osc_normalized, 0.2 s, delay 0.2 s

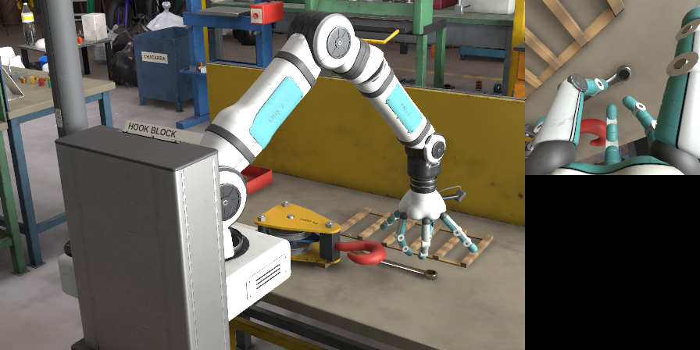R 603 -168 68, -1 0 -100, -100 0 1, 35, tips 0 -26 146, 113 -36 129, 15 21 147, -16 19 147, -113 -36 129. Base. Camera -803 -787 833, 74 57 -35, 59 -80 -4

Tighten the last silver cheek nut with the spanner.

[0.000, 0.000, 0.000, 0.000, 0.000, 0.000, 0.59, 0.000, 0.008, 0.000, 0.000, 0.000, 0.000, -0.001, -0.006, 0.000, 0.000, 0.000, 0.000, 0.000, 0.000, 0.000, 0.000, 0.000, 0.000]
